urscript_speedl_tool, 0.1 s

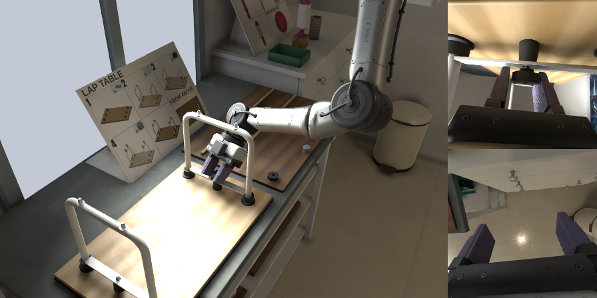R 570 540 1520, -38 91 19, 46 0 89, 94. L -23 689 805, -47 76 -45, 68 -1 -73, 37. Base. Camera 760, 0 60 80, 100 -1 0

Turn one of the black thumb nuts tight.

speedl(in_tool([0.000, 0.000, 0.000, 0.00, 0.00, 0.00]), a=5) # right
rq_move(0) # right
speedl(in_tool([0.021, 0.035, -0.016, 0.00, 0.00, 0.00]), a=5) # left
rq_move(158) # left
set_base([0.000, 0.000, 0.00])
